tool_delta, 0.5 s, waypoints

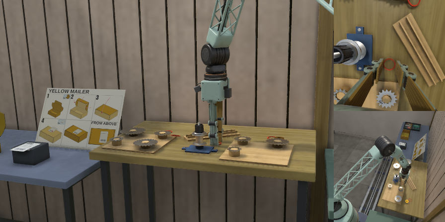R 184 438 1481, 0 100 0, 43 0 90, 39. Base. Camera 463, -1 21 98, 100 4 0

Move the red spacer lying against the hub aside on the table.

R500500500500500500515 B500500500
